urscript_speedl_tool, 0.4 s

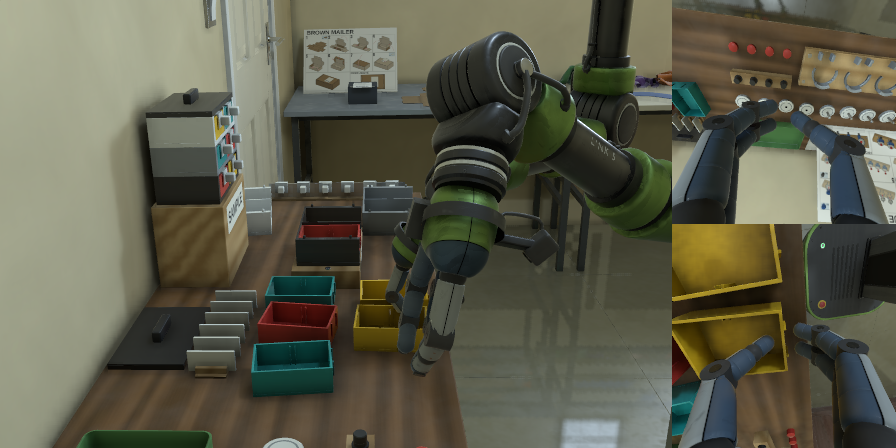R 118 506 949, 4 100 0, 99 -4 -10, 21, tips 0 -20 146, 12 19 147, -12 19 147. L 66 326 556, -25 97 1, -3 0 -100, 14, tips 0 16 145, 12 -15 146, -12 -15 146. Base. Camera 542, -1 35 94, 100 3 0

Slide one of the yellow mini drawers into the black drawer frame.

speedl(in_tool([0.001, -0.002, 0.004, 0.00, 0.00, 0.00]), a=5) # right
rq_move(233) # right
set_thumb([0.000, 0.013, 0.000]) # right
set_index([0.000, -0.012, 0.000]) # right
set_middle([0.000, -0.011, 0.000]) # right
speedl(in_tool([0.000, 0.000, 0.000, 0.00, 0.00, 0.00]), a=5) # left
rq_move(226) # left
set_thumb([0.000, 0.000, 0.000]) # left
set_index([0.000, 0.000, 0.000]) # left
set_middle([0.000, 0.000, 0.000]) # left
set_base([0.000, 0.000, 0.000])
